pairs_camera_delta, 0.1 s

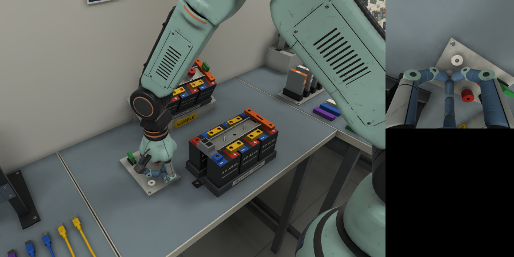R -87 129 761, 1 78 62, -63 -48 61, 7, tips 0 -12 132, 10 6 132, -10 6 132. Base. Camera 584, -1 -79 -62

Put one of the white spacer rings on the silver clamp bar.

position x=+0 y=-2 z=-2 grip=+1 thumb thumb_x=+0 thumb_y=+0 thumb_z=+0 index index_x=+0 index_y=+0 index_z=+0 middle middle_x=-1 middle_y=+0 middle_z=+1
